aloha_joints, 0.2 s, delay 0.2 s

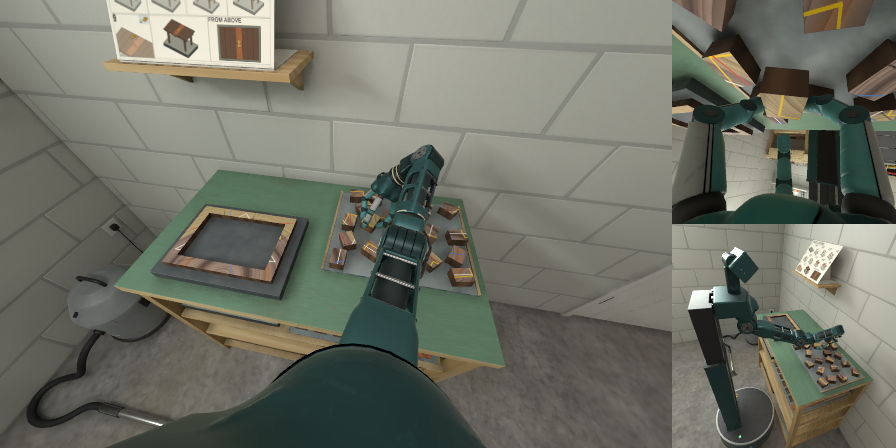R joints 11 62 47 45 -104 153, 598 4 95, -43 31 -84, -74 -66 13, 54, tips 0 -33 152, 29 17 153, -34 20 152. Torso joints 589. Base. Camera 106 15 631, 64 13 -75, 20 -98 0
[0.201, 1.088, 0.820, 0.778, -1.809, 2.675, 0.36, 0.000, -0.033, 0.152, 0.029, 0.017, 0.153, -0.034, 0.020, 0.152, 0.589, 0.000, 0.000, 0.000]

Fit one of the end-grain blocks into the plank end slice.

[0.008, 1.183, 0.823, 0.748, -1.878, 2.293, 0.26, 0.000, -0.029, 0.150, 0.023, 0.013, 0.151, -0.034, 0.020, 0.153, 0.589, 0.000, 0.000, -0.001]
